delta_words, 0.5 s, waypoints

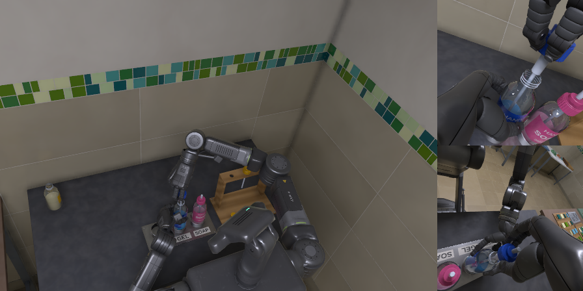R 17 1146 844, -2 100 1, -37 1 -93, 26, tips 14 25 124, 24 66 125, 6 66 125, -10 43 56, -22 42 50. L 16 1281 847, 60 55 58, 70 -2 -71, 47, tips 15 -14 124, 23 -75 125, 6 -77 125, -10 -43 56, -22 -41 51. Base. Camera 1382, 10 71 69, 99 -13 0

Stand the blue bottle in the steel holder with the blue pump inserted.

R down 49 ccw 5 close 15t503532488i497483494m500484493r500500500l500500500 L up 1 tipaway 0 close 15t504465491i498517496m499517495r500500500l501501501 B500500500
